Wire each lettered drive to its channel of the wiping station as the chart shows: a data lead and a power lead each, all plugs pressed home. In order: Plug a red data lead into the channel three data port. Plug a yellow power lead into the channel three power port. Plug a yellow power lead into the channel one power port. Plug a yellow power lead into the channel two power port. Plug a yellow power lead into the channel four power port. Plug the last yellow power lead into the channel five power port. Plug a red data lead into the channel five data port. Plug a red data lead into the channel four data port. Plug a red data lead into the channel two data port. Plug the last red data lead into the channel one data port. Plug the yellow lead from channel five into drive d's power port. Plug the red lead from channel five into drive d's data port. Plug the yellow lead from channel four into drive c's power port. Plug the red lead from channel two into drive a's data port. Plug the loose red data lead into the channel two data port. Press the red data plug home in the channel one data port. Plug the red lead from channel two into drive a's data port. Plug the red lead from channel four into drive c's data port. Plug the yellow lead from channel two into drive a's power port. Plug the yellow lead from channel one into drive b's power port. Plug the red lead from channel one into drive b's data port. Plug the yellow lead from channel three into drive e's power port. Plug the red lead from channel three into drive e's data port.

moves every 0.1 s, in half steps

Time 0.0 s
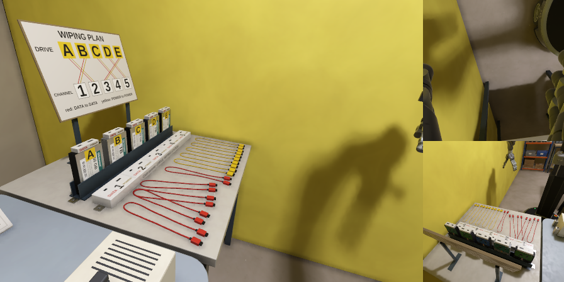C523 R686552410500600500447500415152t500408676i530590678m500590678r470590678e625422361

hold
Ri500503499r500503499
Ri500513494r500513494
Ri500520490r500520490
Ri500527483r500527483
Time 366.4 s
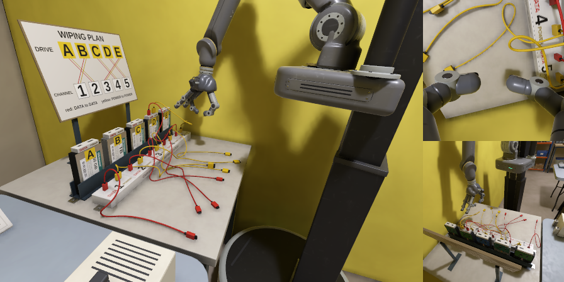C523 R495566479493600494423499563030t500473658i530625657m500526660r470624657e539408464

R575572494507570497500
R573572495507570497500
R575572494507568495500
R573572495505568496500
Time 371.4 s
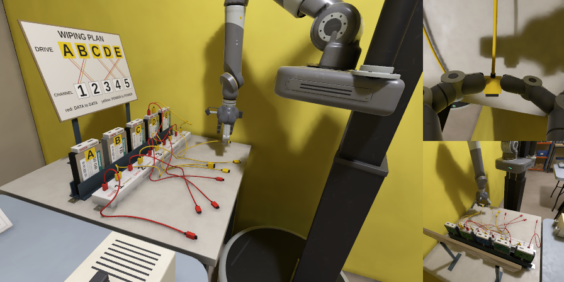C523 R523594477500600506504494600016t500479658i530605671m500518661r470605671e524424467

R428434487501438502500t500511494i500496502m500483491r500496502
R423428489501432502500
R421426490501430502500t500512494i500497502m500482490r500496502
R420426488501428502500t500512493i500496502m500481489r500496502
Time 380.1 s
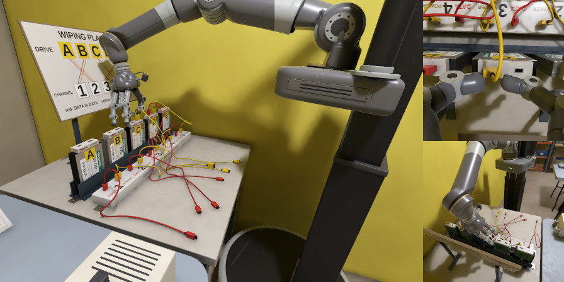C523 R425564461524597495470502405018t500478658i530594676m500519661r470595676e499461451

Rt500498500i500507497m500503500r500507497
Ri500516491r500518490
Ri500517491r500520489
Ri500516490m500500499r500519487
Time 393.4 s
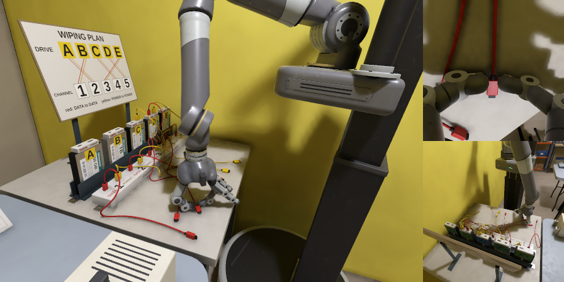C523 R498610379506600502593493536009t500482658i530625657m500515661r470621660e495450417

Rt500501499m500496498r500503497
R500502500t500501498i500497503m500495497r500501499
R500500500t500503498i500495504m500494497r500500499
R500490500
R500476500t500504498i500497502r500501499
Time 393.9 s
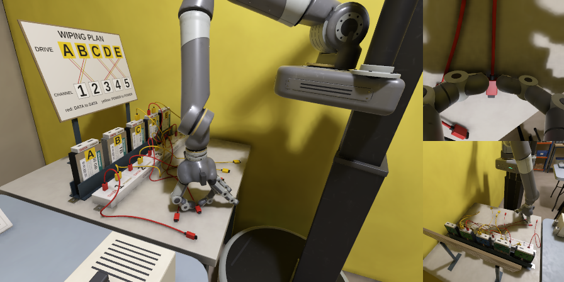C523 R498609379506600502593493536008t500482658i530620661m500513660r470617664e496449417

R502454499i500495504m500494497e513462516
R502440499t500505498i500494504m500493497r500502498e518452523
R500450500t500505497i500494504m500492496r500502498e516458519
R500468500t500506497i500495503m500491496r500502499e511474511
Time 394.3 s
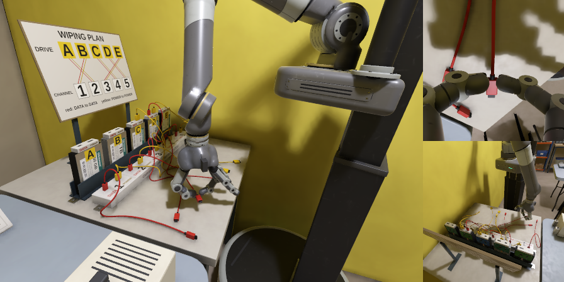C523 R498599379506600502593494536008t500483658i530615665m500513660r470615666e499440421

R500486500500500500500e505488507
R500496500t500507496i500497503m500490494r500502498
Rt500508496i500496503m500489494
Ri500496503m500488493r500497502
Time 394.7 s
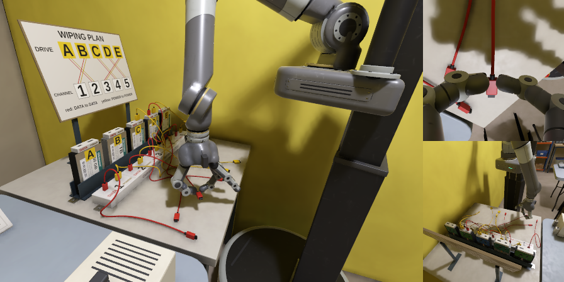C523 R498596379506600502593494536007t500483658i530611668m500513661r470616665e500439421

R497498499i500496502m500487493r500494504
R486492501500508500500t500509495i500496502m500486492r500493505
R467482504502522499500r500494504
R442466510501540497500t500510494i500497502m500485491r500495503
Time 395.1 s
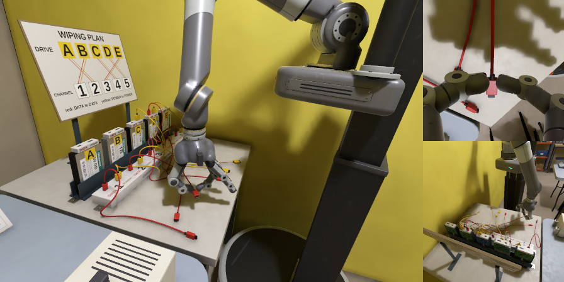C523 R496595379506600502595494532007t500483658i530605671m500513661r470610669e500438423

R417452513501554497500
R403446514501562497500t500511494i500496502m500483490r500496502
R400444513503566497500i500496502r500495503
R398442514503568497500t500512493i500496502m500482489r500494503
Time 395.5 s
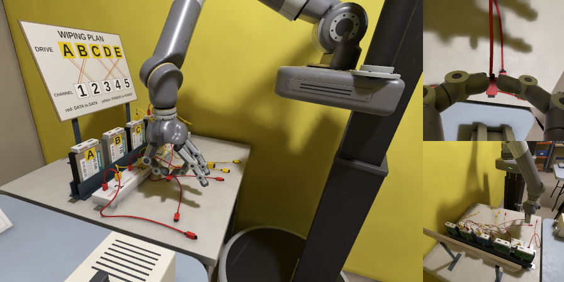C523 R477584382508600500599492489007t500483659i530602673m500513661r470605671e502436432

R397442517501568497500
R399444516501566497500t500513492i500496502m500481488r500496502
R399444516501566497500i500496502r500496502
R398442514499566498500
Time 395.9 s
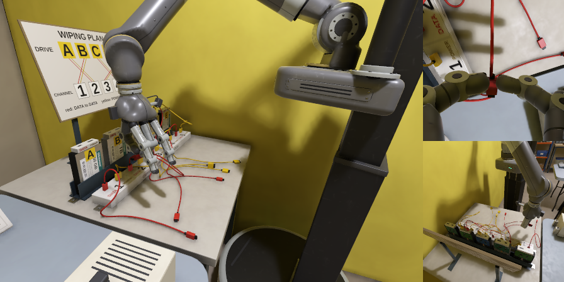C523 R451569385510599496576490435007t500483659i530597675m500513660r470598675e503436434

R399442516499566498500
R399444516499566498500i500498501r500498501
R398444514499566498500
R398442514499566496500
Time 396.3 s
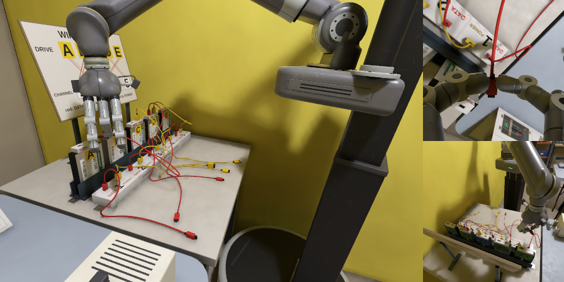C523 R431558388509599491539488409007t500483659i530596676m500513660r470596676e500440431

R401444515499566496500
R413454513499560496500
R430472508498550494500
R476512499497526486500
